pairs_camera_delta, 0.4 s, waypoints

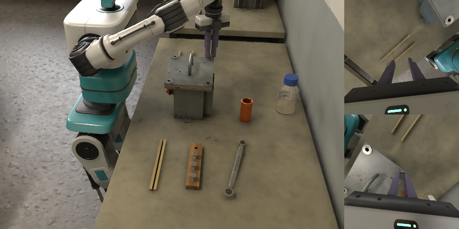R 157 -246 1513, 0 81 59, 92 -23 31, 16. L 46 -427 1689, 0 81 59, -63 45 -63, 47. Base. Camera 1784, 0 -81 -59

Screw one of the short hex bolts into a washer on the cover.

R: position x=-1 y=+0 z=+1 rotation rx=+0.2 ry=+40.4 rz=+29.4 grip=-16 | L: position x=+1 y=+0 z=+0 rotation rx=+0.1 ry=-0.2 rz=-0.4 | base forward=+0 left=+0 turn_left=+0.0
